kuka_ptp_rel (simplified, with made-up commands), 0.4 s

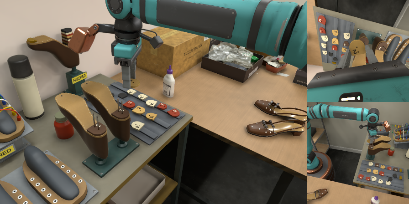R joints 14 13 77 0 90 -23, 768 -178 262, 0 0 -100, -16 99 0, 43. Base. Camera 489 389 622, 27 -77 -57, -93 -35 3

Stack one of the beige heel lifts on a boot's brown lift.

PTP_REL {A1 -1.63, A2 1.20, A3 1.63, A4 -0.12, A5 -2.85, A6 19.17}
GRIP(34.6)
